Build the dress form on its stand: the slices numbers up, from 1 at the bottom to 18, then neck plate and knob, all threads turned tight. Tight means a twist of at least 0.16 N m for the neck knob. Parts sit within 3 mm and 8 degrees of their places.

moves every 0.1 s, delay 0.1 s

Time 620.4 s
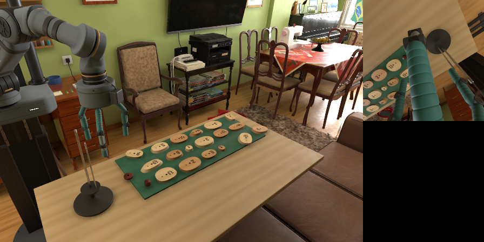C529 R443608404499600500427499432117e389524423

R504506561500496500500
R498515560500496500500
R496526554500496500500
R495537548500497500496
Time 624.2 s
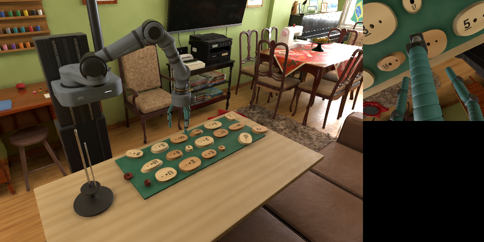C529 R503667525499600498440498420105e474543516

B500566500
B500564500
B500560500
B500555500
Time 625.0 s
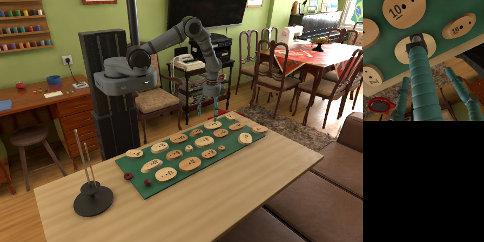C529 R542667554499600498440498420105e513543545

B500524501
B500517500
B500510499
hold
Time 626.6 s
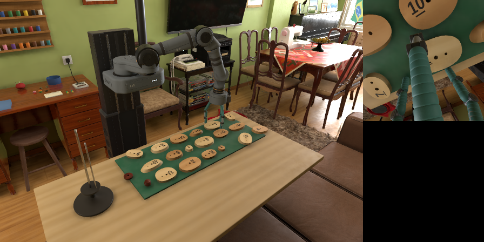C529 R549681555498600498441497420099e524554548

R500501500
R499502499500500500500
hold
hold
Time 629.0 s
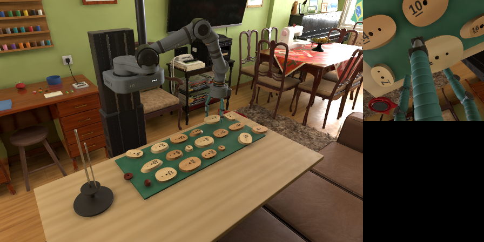C529 R549670554499600498440498420093e520545546

R483487467500517499500
R478483456500523500500
R474479449500527500500
R473478446500528500500
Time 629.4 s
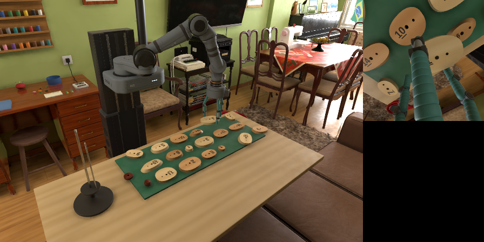C529 R542664538500600499420499441093e513536532

R472478445500529500500
R472478444500529501500
R472478444499529501500
R472478444499530500500
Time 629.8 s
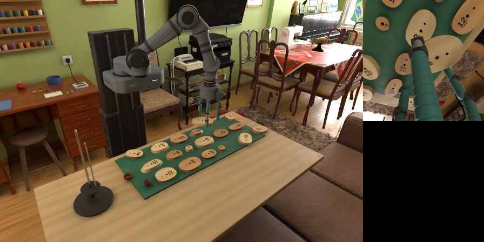C529 R531654513500600500402500481093e501526514

R471478445500530500500
R471478445500529500500
R471478445500529500500
R471478446500529501500
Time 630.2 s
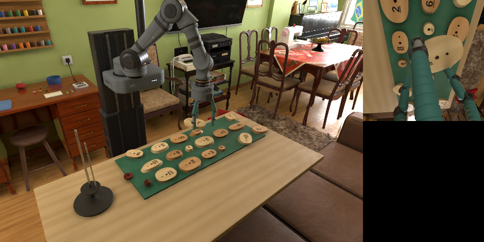C529 R519644488501600500403501526093e486520498

R468478448499530501500
R464477450499531500500
R460476454500531500500
R456476457500531500500
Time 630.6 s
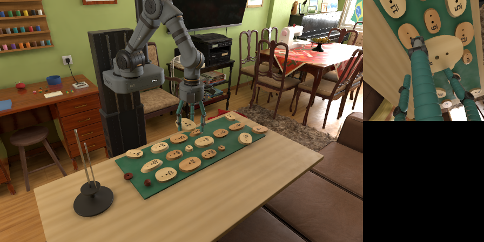C529 R505634465501600500426501567093e471516489

R453476461500532500500
R450476465500532501500
R448476469500532501500
R446476473500532500500
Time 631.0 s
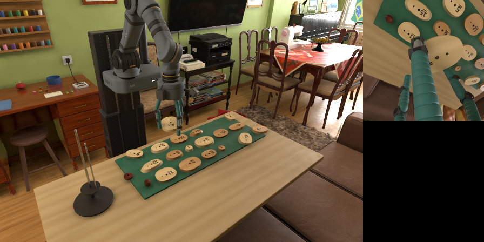C529 R485623448501600500467500594093e454512485

R444476475500531500500e462494499
R443476477501531501500
R443477477501531501500
R444477477500531500500
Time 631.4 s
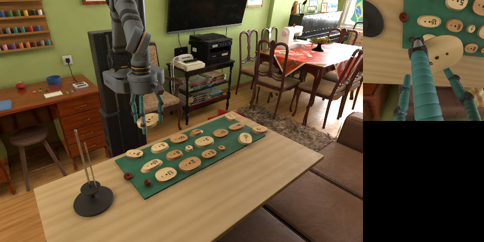C529 R461612436502600500515499599093e439509483

R444477477500531500500
R443476477501531501500
R443477476501531501500
R444478476501531501500
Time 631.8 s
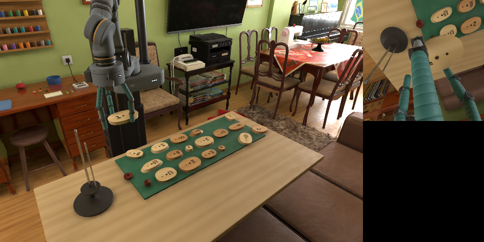C529 R436601424502600501559498581093e427511479

R445479475501531501500
R447482473500530500500
R456491472500526500500
R467500474500521501500
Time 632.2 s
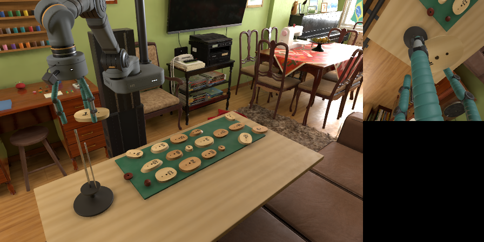C529 R413593412503600501589497545093e416518468

R482508481500512501500
R492512490499505501500
R498508496499502501500
hold
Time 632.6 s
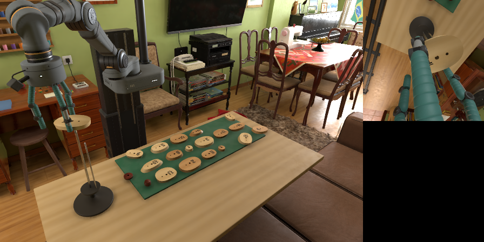C529 R405596405502600501596498529093e413523463

hold
hold
hold
hold
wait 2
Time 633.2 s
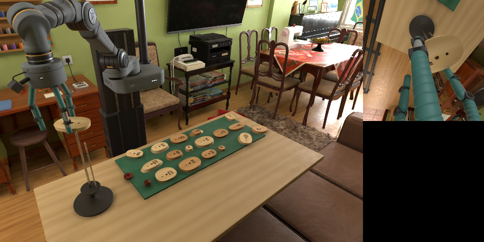C529 R406596405502600501596498529093e414523463

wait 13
R500505503500499499500
R500509506
R499506505
hold
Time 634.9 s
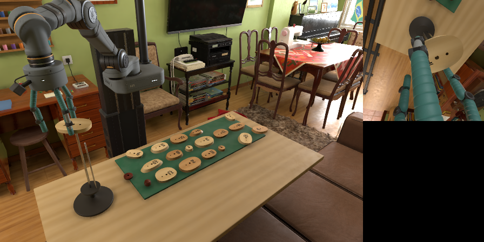C529 R406599407503600501595497530093e414522464

hold
hold
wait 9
R500505500
R501510500500501501500
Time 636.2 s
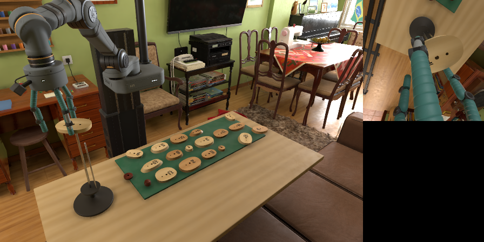C529 R405599407502600501595497530093e414522464

R501508500
hold
hold
hold
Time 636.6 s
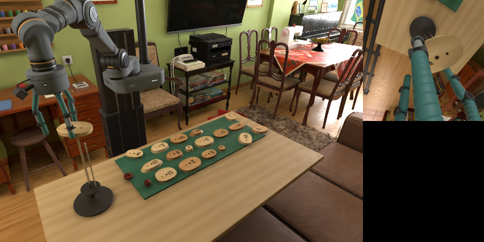C529 R406601407502600501596498529093e414522464

hold
hold
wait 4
R500506500
R500514500
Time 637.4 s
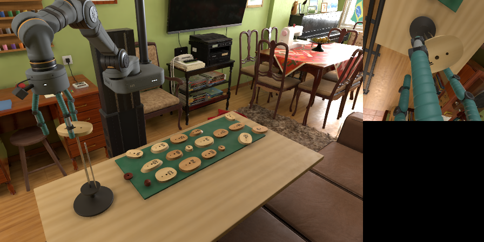C529 R406602407502600501596498529093e414522464

R500520500e497501499
R500523500
R499524500
R500524500
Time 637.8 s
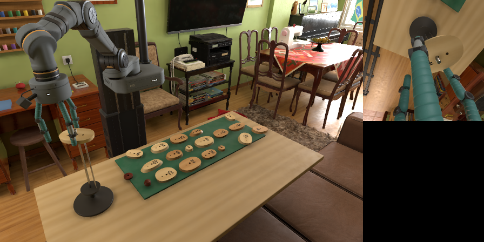C529 R406611407502600501596498529093e413524463

R500520500
R500515500
R499509500501500495500
R500505500502500489500
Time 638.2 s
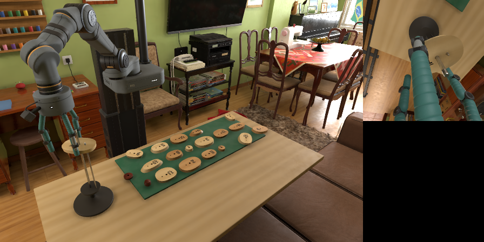C529 R406619407502600501596497529093e412526460

R500504500503500486500
R500504500503500487500
R501504500503500487500
R501504500502500488500
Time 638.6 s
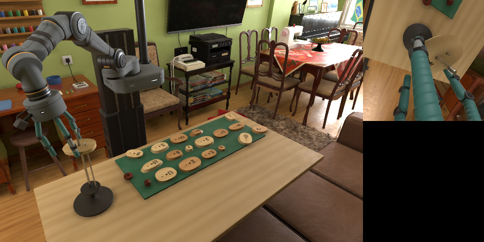C529 R406621407522597507593477529093e402534456

R501503500501500493504
R500501500500500499500
R500499500499500506500
R500498500498500510500
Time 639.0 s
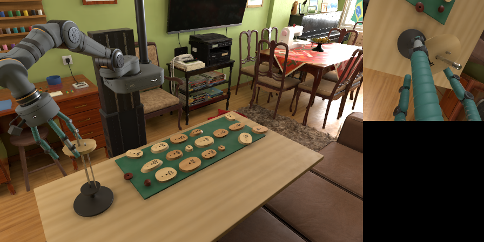C529 R406622407529595509591469528092e401535456

R500498500498500508500
hold
hold
hold
